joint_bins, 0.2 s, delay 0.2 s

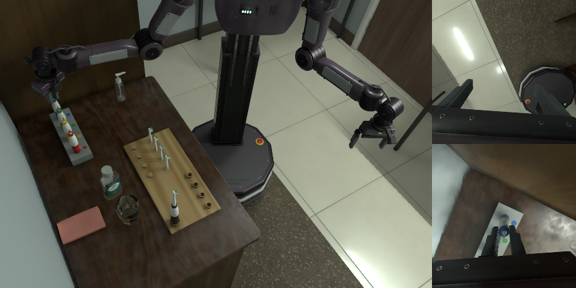R joints 3 26 67 71 11 -92 41, 198 -738 148, -8 -12 -99, -86 51 1, 18. L joints 0 0 37 96 1 -97 -38, 375 457 106, 0 0 -100, 0 -100 0, 110. Torso joints 843. Base. Camera 1217 -239 1256, -59 8 -80, 4 100 7

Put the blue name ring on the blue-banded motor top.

128 128 128 128 128 128 128 77 128 128 128 128 128 128 128 255 128 128 128 128
